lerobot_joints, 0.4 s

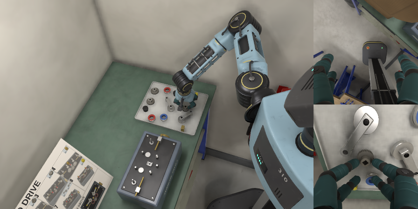R joints 78 115 -118 120 62 -62 48, 195 -521 886, -11 -17 -98, 84 -54 0, 21, tips 19 -19 131, 19 19 131, -19 19 131, -19 -18 131. L joints 112 51 -85 117 -67 103 -20, 379 161 1217, 0 0 -100, 0 -100 0, 112, tips 19 66 131, 19 -66 131, -19 -66 131, -19 66 131. Torso joints 795. Base. Camera 419 207 1978, -7 -57 -82, -96 25 -10
{"right_j1.pos": 77.9, "right_j2.pos": 114.9, "right_j3.pos": -118.5, "right_j4.pos": 120.2, "right_j5.pos": 62.5, "right_j6.pos": -62.0, "right_j7.pos": 47.5, "right_grip.pos": 19, "right_thumb_x.pos": 18.6, "right_thumb_y.pos": -18.8, "right_thumb_z.pos": 131.2, "right_index_x.pos": 18.6, "right_index_y.pos": 18.7, "right_index_z.pos": 131.0, "right_middle_x.pos": -18.6, "right_middle_y.pos": 18.7, "right_middle_z.pos": 131.0, "right_ring_x.pos": -18.6, "right_ring_y.pos": -18.2, "right_ring_z.pos": 131.3, "left_j1.pos": 112.1, "left_j2.pos": 50.6, "left_j3.pos": -84.9, "left_j4.pos": 117.1, "left_j5.pos": -67.0, "left_j6.pos": 102.8, "left_j7.pos": -20.1, "left_grip.pos": 100, "left_thumb_x.pos": 18.6, "left_thumb_y.pos": 66.1, "left_thumb_z.pos": 131.0, "left_index_x.pos": 18.6, "left_index_y.pos": -66.1, "left_index_z.pos": 131.0, "left_middle_x.pos": -18.6, "left_middle_y.pos": -66.1, "left_middle_z.pos": 131.0, "left_ring_x.pos": -18.6, "left_ring_y.pos": 66.2, "left_ring_z.pos": 131.0, "t1.pos": 795.3, "forward.pos": 0.0, "left.pos": 0.0, "turn_left.pos": 0.0}

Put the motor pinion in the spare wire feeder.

{"right_j1.pos": 77.7, "right_j2.pos": 114.5, "right_j3.pos": -119.0, "right_j4.pos": 119.8, "right_j5.pos": 62.2, "right_j6.pos": -61.3, "right_j7.pos": 47.9, "right_grip.pos": 19, "right_thumb_x.pos": 18.6, "right_thumb_y.pos": -18.8, "right_thumb_z.pos": 131.2, "right_index_x.pos": 18.6, "right_index_y.pos": 18.1, "right_index_z.pos": 131.4, "right_middle_x.pos": -18.6, "right_middle_y.pos": 18.1, "right_middle_z.pos": 131.4, "right_ring_x.pos": -18.6, "right_ring_y.pos": -18.1, "right_ring_z.pos": 131.4, "left_j1.pos": 112.1, "left_j2.pos": 50.6, "left_j3.pos": -84.9, "left_j4.pos": 117.1, "left_j5.pos": -66.9, "left_j6.pos": 102.8, "left_j7.pos": -20.1, "left_grip.pos": 100, "left_thumb_x.pos": 18.6, "left_thumb_y.pos": 66.1, "left_thumb_z.pos": 131.0, "left_index_x.pos": 18.6, "left_index_y.pos": -66.1, "left_index_z.pos": 131.0, "left_middle_x.pos": -18.6, "left_middle_y.pos": -66.1, "left_middle_z.pos": 131.0, "left_ring_x.pos": -18.6, "left_ring_y.pos": 66.2, "left_ring_z.pos": 131.0, "t1.pos": 795.3, "forward.pos": 0.1, "left.pos": 0.0, "turn_left.pos": 0.0}
